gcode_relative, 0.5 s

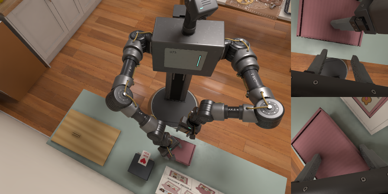R 574 8 54, 11 37 -92, 73 -66 -17, 91. L 462 48 102, 19 -27 -94, -28 -94 21, 56. Base. Camera 768 -51 1181, -42 -13 -90, -16 98 -7

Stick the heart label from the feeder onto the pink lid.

T1 G91 G1 X1.5 Y-10.9 Z66.0 A0.7 B2.5 C-6.3 S64.9
